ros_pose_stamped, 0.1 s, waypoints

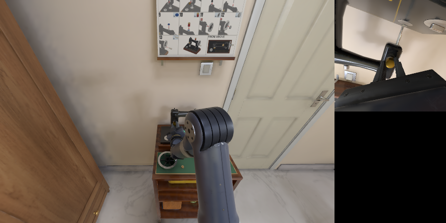R 631 102 165, 100 2 0, -1 82 -58, 24. Base. Head 0 32. Camera 31 154 644, 85 0 -53, 0 -100 0
pose: {position: {x: 0.6306, y: 0.1018, z: 0.1648}, orientation: {x: -0.218, y: 0.671, z: -0.208, w: 0.677}}
gripper: {position: 0.0240}
base: {forward: 0.0000, left: 0.0000, turn_left: 0.000}
head: {pan: 0.001, tilt: 0.558}

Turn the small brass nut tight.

pose: {position: {x: 0.6305, y: 0.1015, z: 0.1651}, orientation: {x: -0.221, y: 0.670, z: -0.213, w: 0.676}}
gripper: {position: 0.0351}
base: {forward: 0.0004, left: 0.0008, turn_left: 0.000}
